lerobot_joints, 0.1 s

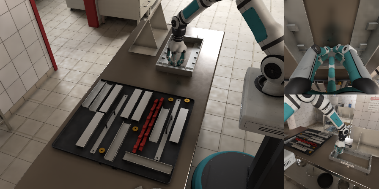R joints 33 43 95 7 46 -164, 538 -279 35, 0 11 -99, -58 81 9, 21, tips 0 -18 147, 18 -6 147, 11 16 147, -11 15 147, -18 -6 147. Torso joints 742. Base. Camera 274 905 933, 28 -67 -69, -94 -35 -4
{"j1.pos": 32.7, "j2.pos": 42.7, "j3.pos": 95.4, "j4.pos": 7.4, "j5.pos": 45.6, "j6.pos": -163.6, "grip.pos": 13, "thumb_x.pos": 0.0, "thumb_y.pos": -18.3, "thumb_z.pos": 147.1, "index_x.pos": 17.8, "index_y.pos": -5.9, "index_z.pos": 146.9, "middle_x.pos": 11.0, "middle_y.pos": 15.5, "middle_z.pos": 146.6, "ring_x.pos": -10.8, "ring_y.pos": 14.8, "ring_z.pos": 147.1, "little_x.pos": -18.0, "little_y.pos": -5.7, "little_z.pos": 146.8, "t1.pos": 741.8, "forward.pos": 0.0, "left.pos": 0.0, "turn_left.pos": 0.0}

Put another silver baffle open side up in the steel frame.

{"j1.pos": 32.7, "j2.pos": 39.8, "j3.pos": 95.7, "j4.pos": 7.1, "j5.pos": 48.2, "j6.pos": -163.1, "grip.pos": 13, "thumb_x.pos": 0.0, "thumb_y.pos": -18.9, "thumb_z.pos": 146.7, "index_x.pos": 17.6, "index_y.pos": -5.9, "index_z.pos": 146.9, "middle_x.pos": 11.0, "middle_y.pos": 15.3, "middle_z.pos": 146.5, "ring_x.pos": -11.4, "ring_y.pos": 15.5, "ring_z.pos": 147.2, "little_x.pos": -17.5, "little_y.pos": -5.7, "little_z.pos": 146.8, "t1.pos": 741.8, "forward.pos": 0.0, "left.pos": 0.2, "turn_left.pos": 0.0}
